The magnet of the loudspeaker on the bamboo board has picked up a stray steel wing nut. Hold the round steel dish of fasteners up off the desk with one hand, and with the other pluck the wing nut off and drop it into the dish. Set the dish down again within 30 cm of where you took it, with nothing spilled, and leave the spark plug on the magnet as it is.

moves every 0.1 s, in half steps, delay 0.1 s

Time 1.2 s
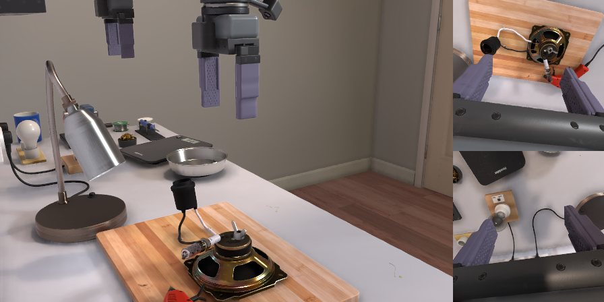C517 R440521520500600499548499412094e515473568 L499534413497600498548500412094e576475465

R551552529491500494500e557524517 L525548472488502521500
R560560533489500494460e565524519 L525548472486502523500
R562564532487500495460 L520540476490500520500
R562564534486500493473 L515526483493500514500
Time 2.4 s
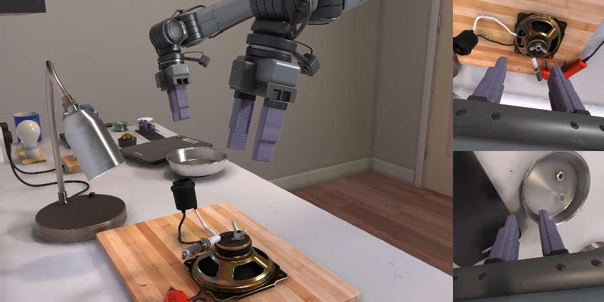C517 R471566535516595472546468417031e537481579 L506546405477597488548500412058e584479472

R502520500
R500508500
hold
hold
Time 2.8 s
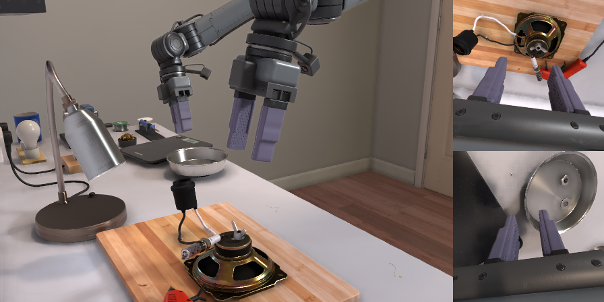C517 R471570535516594470546466418031e536481580 L506546405477597488548500412058e584479472

hold
R500510498
R500522492
R500536488
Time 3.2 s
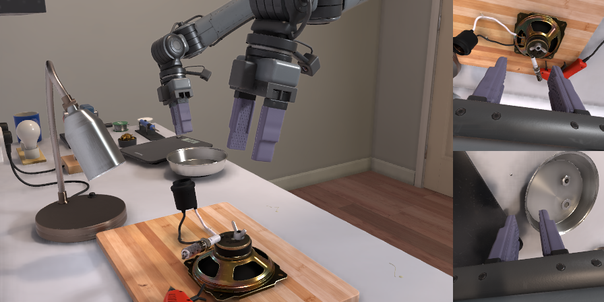C517 R471573534516594470545466418031e534481580 L506546405477597488548500412058e584479472

R503546485
R505546487
R505540487
R504532489
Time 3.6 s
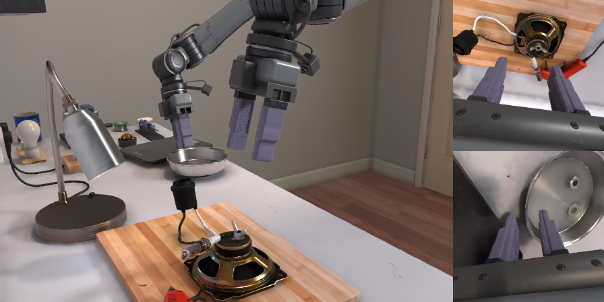C517 R472582531517594470545466418031e528480580 L506546405477597488548500412058e584479472

R503522493500500500470
R504512497
hold
R500502500
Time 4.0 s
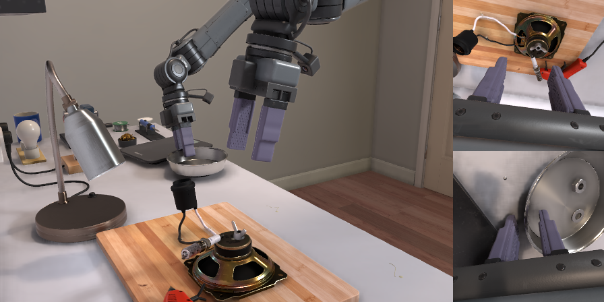C517 R473586530516594470545466418031e526479579 L506546405477597488548500412058e584479472

hold
hold
hold
hold
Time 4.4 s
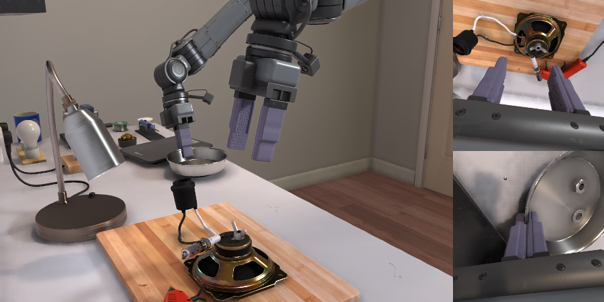C517 R473586530516594470546466418004e525479579 L506546405477597488548500412058e584479472

hold
R500486500
R502472498
R507452484
R516436468
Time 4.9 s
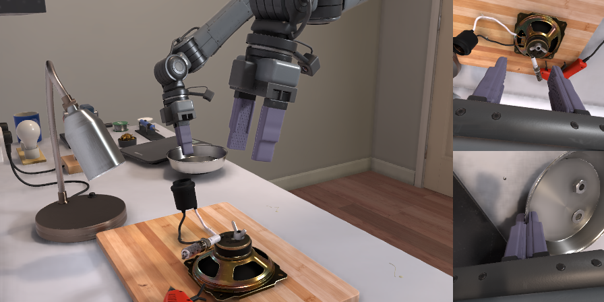C517 R473582530516594471546467417004e531480579 L506546405477597488548500412058e584479472

R531442443 L499508496
R544460424 L498518492
R551474410 L499534484
R553484408 L498548480500498500500
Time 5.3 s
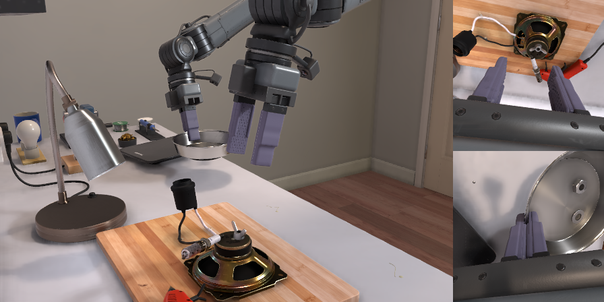C517 R481571516516594471545467417004e540480575 L505549404477597488548500412058e582478470

R548488413 L498552478
R540488427e497496484 L498550480498498500500
R528490447e489498494 L499538486
R518496470498500498500e489498498 L500522492500498500500
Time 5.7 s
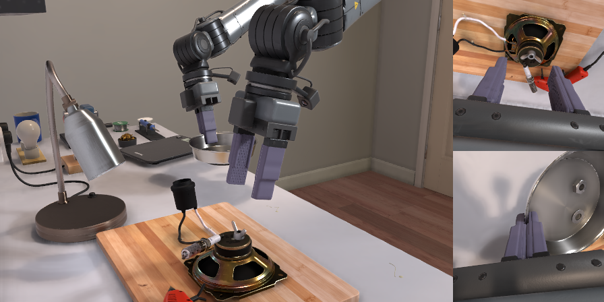C517 R491568498516594471546467417004e540480571 L505561399478597487549500413058e579476465

R507498486e494500499 L501510496
hold
L498500500
R500498500
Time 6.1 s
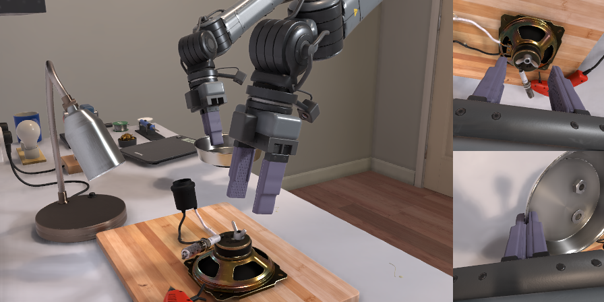C517 R492568495516594470545466417004e539480571 L505563399478597487550500413058e578476464

L498502500
L498512498
L495522497500502500500
R500498500 L493530495
